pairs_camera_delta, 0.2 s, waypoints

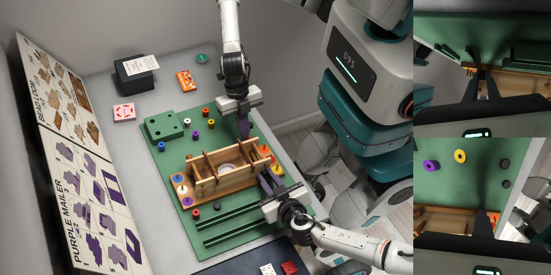R 120 8 1355, 18 80 57, 92 -34 18, 0. L 172 112 1282, -24 -43 87, -90 44 -3, 21. Base. Camera 1114, 0 -63 -78

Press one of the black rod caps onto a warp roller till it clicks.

R: position x=+4 y=+6 z=-7 rotation rx=-0.8 ry=+0.1 rz=-0.2 | L: position x=-3 y=-7 z=+4 rotation rx=+0.2 ry=-0.1 rz=+0.0 grip=-12 | base forward=+0 left=+0 turn_left=+0.0
